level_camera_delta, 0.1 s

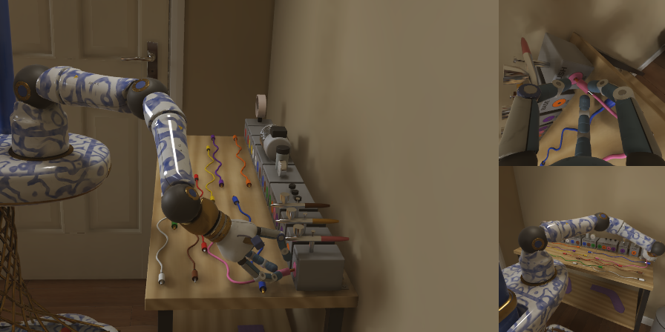R 96 615 1067, 78 60 19, -59 80 -8, 26, tips 0 -27 145, 15 10 147, -12 13 146. Base. Camera 660, 2 35 94, 100 -6 0

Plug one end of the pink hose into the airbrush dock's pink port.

R502500507496498500495t500504498i498498499m501499500 B500500500
